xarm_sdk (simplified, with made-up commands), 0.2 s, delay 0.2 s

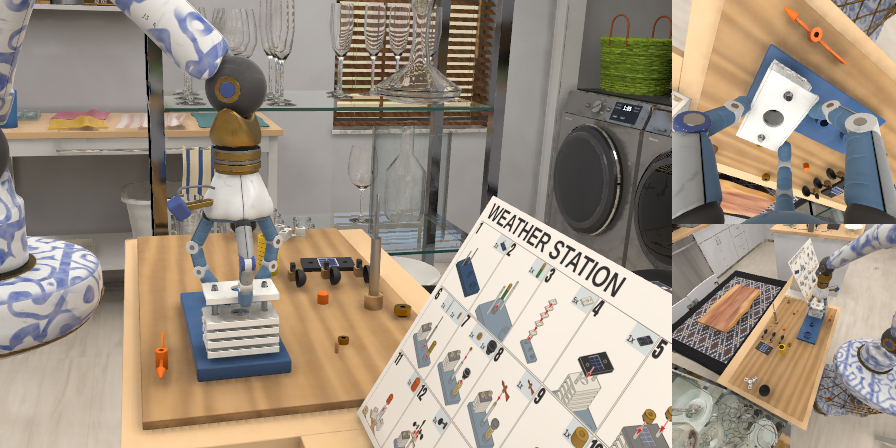R 410 -214 999, 1 0 -100, -2 100 0, 68, tips 0 -49 146, 32 20 146, -33 20 146. Base. Camera 281 -1132 1336, 26 93 -27, 96 -26 3
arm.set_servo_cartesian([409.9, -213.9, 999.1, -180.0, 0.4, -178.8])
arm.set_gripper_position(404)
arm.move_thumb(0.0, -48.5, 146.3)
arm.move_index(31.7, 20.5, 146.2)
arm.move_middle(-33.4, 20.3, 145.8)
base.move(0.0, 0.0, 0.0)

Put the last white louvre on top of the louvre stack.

arm.set_servo_cartesian([409.3, -214.5, 996.1, -179.9, 0.4, -178.8])
arm.set_gripper_position(314)
arm.move_thumb(0.0, -35.3, 144.4)
arm.move_index(28.5, 10.2, 144.2)
arm.move_middle(-33.0, 13.6, 144.9)
base.move(0.1, 0.0, 0.0)
